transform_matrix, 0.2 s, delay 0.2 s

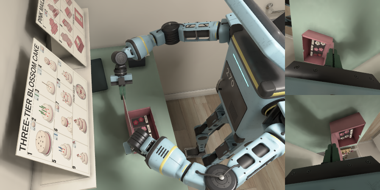R 584 -133 158, 0 65 -76, -100 -1 -1, 2. L 547 160 169, 7 -25 -97, 97 24 1, 2. Base. Camera 558 560 1184, -6 -56 -83, -99 12 0
right matrix: 0.010 -1.000 0.001 0.584 -0.764 -0.007 0.645 -0.133 -0.645 -0.007 -0.764 0.158; gripper: 0.002
left matrix: -0.228 0.971 0.068 0.547 0.940 0.238 -0.245 0.160 -0.255 0.008 -0.967 0.169; gripper: 0.002
base: 0.000 0.000 0.000

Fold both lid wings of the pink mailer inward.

right matrix: -0.213 -0.951 0.223 0.562 -0.721 0.307 0.621 -0.131 -0.659 -0.028 -0.751 0.156; gripper: 0.000
left matrix: -0.501 0.848 0.172 0.530 0.821 0.528 -0.215 0.153 -0.273 0.034 -0.961 0.168; gripper: 0.000
base: 0.000 0.000 -0.001
